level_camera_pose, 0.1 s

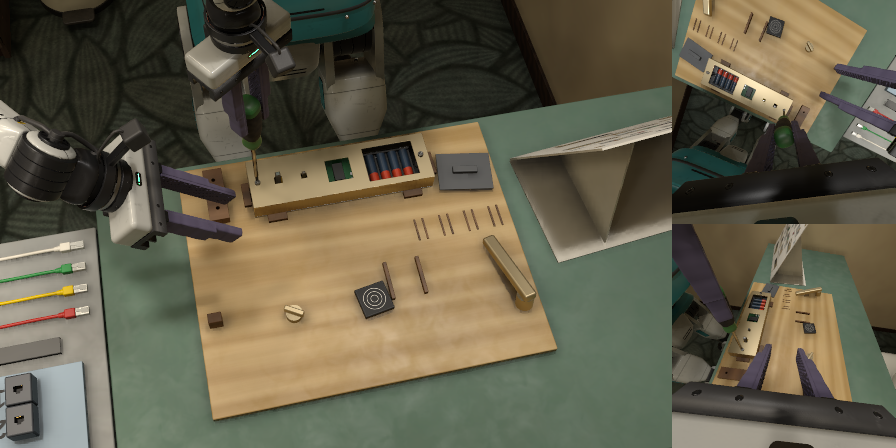R -119 925 477, 69 71 15, 21 0 -98, 46. L -92 882 602, 1 100 -1, -68 0 -73, 29. Base. Camera 1904, 2 89 45, 100 -3 0
R470731369569571515521500402046 L477720400501600499432500427029 B500500500

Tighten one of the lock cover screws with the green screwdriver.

L477721400501600499432500427019
